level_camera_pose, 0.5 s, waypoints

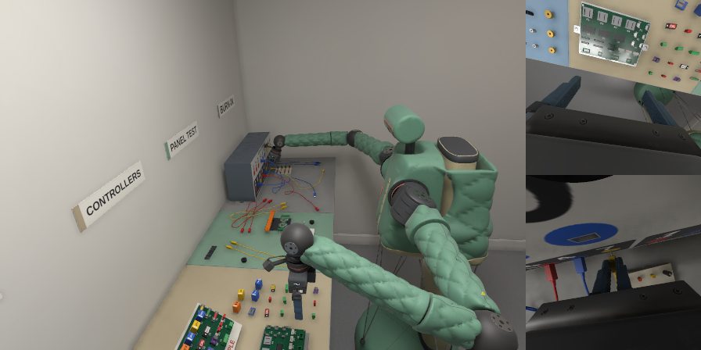R -40 911 2203, -41 91 9, 21 0 98, 11. L 40 731 747, 0 100 0, 20 0 98, 110. Base. Camera 987, -4 40 91, 100 10 0
R490728801459591509521500598011 L510683437500600500520500598110 B500500500

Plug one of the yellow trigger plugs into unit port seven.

R486728802456589509520500598000
